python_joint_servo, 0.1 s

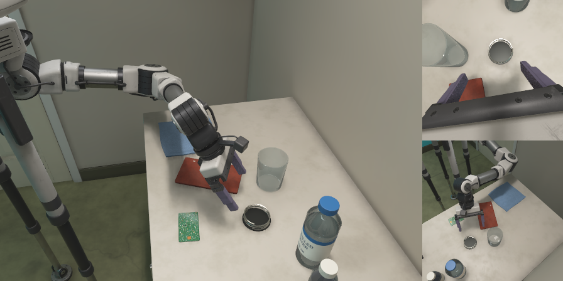R joints 37 79 75 95 126 90 -56, 351 -635 79, 18 -46 -87, -94 -35 -1, 110. Torso joints 610. Camera -132 -886 678, 64 43 -64, 56 -83 0
arm.servo_j([0.645, 1.375, 1.303, 1.660, 2.195, 1.575, -0.978])
arm.gripper.move(0.110)
torso.move(0.610)

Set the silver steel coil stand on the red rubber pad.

arm.servo_j([0.726, 1.366, 1.312, 1.550, 2.255, 1.514, -0.966])
